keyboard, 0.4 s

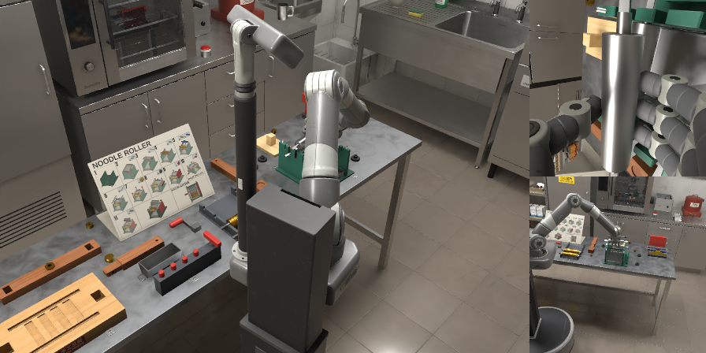R 193 1085 1758, -52 67 53, 53 74 -42, 30, tips 0 -26 175, 30 27 178, 0 27 178, -30 26 178. Base. Camera 2115, 0 59 81, 100 -1 0

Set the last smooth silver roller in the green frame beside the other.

> d7 f17 w8 k1 e3 j3 x15
